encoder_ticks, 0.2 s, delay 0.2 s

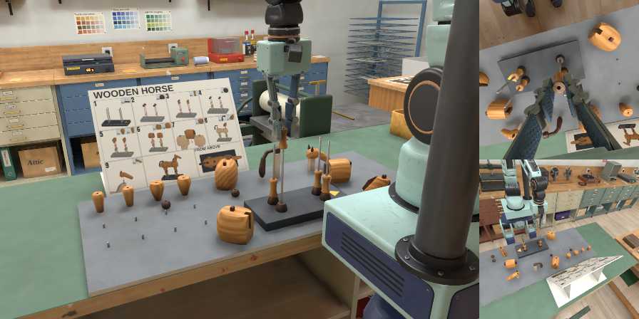R joints 8 4 23 125 -3 52 17, 368 82 230, 0 -2 -100, 0 100 -2, 18. Torso joints 430. Base. Camera -340 495 479, 85 -37 -37, -41 -91 -2
2142,2088,2315,3475,2011,2635,2241,18,430,0,0,2048

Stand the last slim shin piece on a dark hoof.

2136,2115,2313,3500,1994,2583,2259,9,430,0,0,2048
